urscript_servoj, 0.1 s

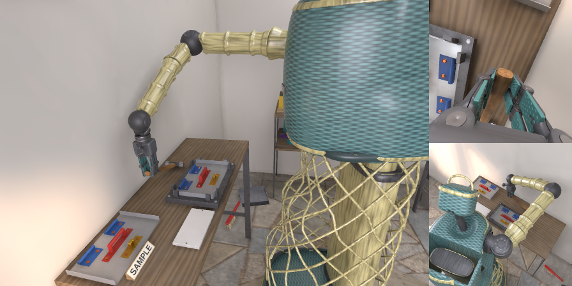R joints 97 24 56 94 -86 -59 -10, 752 -46 112, 0 -2 -100, 98 -22 0, 28. Torso joints 812. Base. Camera 383 908 664, 8 -91 -41, -100 -5 -8
servoj([1.6863, 0.4115, 0.9688, 1.6343, -1.4925, -1.0320, -0.1796])
rq_move(191)
set_torso([0.812])
set_base([0.000, 0.000, 0.0000])

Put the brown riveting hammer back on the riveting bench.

servoj([1.6228, 0.3756, 0.9606, 1.5774, -1.5181, -0.9885, -0.1780])
rq_move(255)
set_torso([0.814])
set_base([0.000, 0.000, 0.0002])
